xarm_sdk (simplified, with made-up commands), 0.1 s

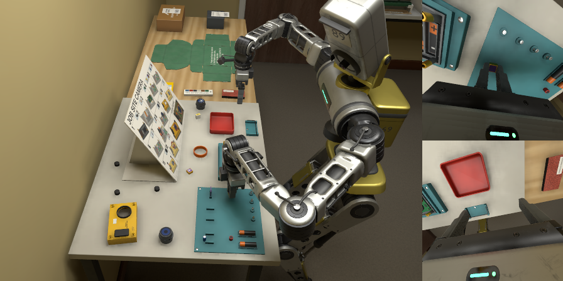R 363 -270 124, 1 0 -100, 1 -100 0, 110. L 394 174 25, 0 0 -100, -23 97 0, 17. Base. Camera 476 947 942, 0 -75 -67, -100 -3 4
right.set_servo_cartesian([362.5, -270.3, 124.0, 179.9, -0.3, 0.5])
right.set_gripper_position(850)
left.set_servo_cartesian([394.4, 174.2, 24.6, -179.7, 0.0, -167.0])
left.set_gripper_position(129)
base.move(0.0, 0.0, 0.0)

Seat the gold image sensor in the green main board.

left.set_servo_cartesian([393.8, 162.2, 54.6, -179.7, 0.0, -168.5])
left.set_gripper_position(0)
base.move(0.1, 0.0, 0.0)
